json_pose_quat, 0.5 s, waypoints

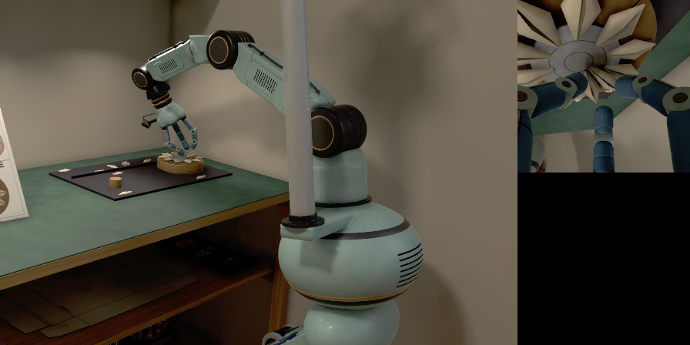R 556 -113 77, -33 -39 -86, -4 -90 43, 27, tips 0 -25 148, 17 10 146, -17 10 147. Base. Camera -804 1252 518, 60 -76 -25, -77 -63 9
{"arm": {"position": [0.556, -0.113, 0.077], "rotation": [0.213, 0.963, -0.057, -0.156], "gripper": 0.027, "thumb": [0.000, -0.025, 0.148], "index": [0.017, 0.010, 0.146], "middle": [-0.017, 0.010, 0.147]}, "base": [0.000, 0.000, 0.000]}

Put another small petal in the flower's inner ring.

{"arm": {"position": [0.550, -0.109, 0.101], "rotation": [0.211, 0.963, -0.057, -0.157], "gripper": 0.024, "thumb": [0.000, -0.021, 0.147]}, "base": [0.001, 0.000, 0.000]}
